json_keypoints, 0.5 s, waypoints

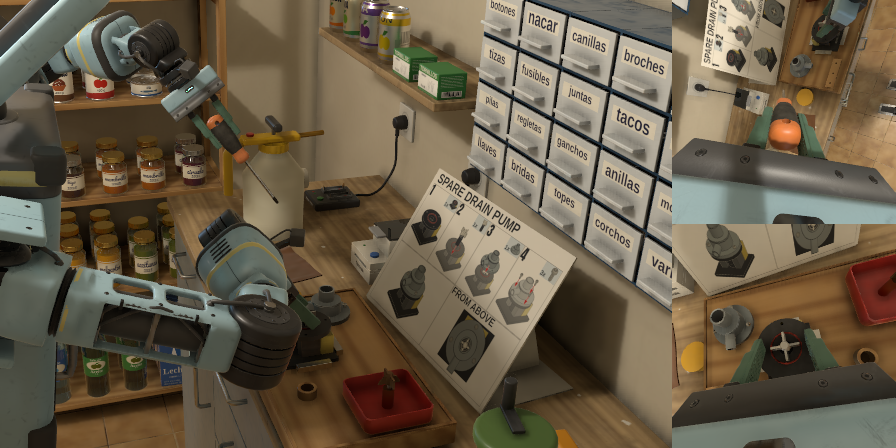R 482 -1 117, 64 1 -77, 1 -100 0, 56. L 411 280 347, 54 -33 -77, -83 -5 -56, 32. Base. Camera 79 -1225 877, 32 85 -42, 94 -33 3
{"right": {"points": [405.1, -2.1, 208.5, 482.0, 36.7, 116.7, 482.8, -39.2, 116.7]}, "left": {"points": [345.7, 319.1, 439.5, 389.1, 278.9, 331.9, 432.4, 281.3, 361.2]}, "base": [0.0, 0.0, 0.000]}

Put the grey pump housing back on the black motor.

{"right": {"points": [382.0, 2.4, 245.7, 457.6, 44.0, 154.0, 461.1, -31.8, 153.9]}, "left": {"points": [345.5, 319.1, 439.6, 402.4, 279.6, 341.1, 418.9, 280.5, 352.3]}, "base": [0.0, 0.1, 0.000]}
